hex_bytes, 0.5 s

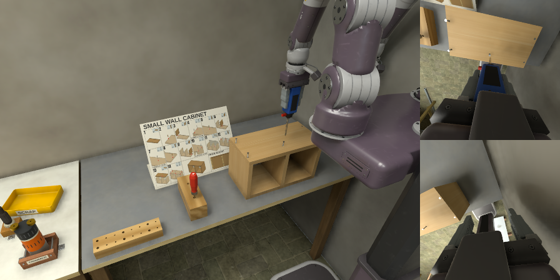R 629 481 1038, 0 100 -1, 99 0 17, 80. L 296 452 885, 2 100 -3, 93 -1 37, 46. Base. Camera 1659, -1 57 82, 100 2 0

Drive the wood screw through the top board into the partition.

80080080080080080025A8007D98CE8008008009C9800800800
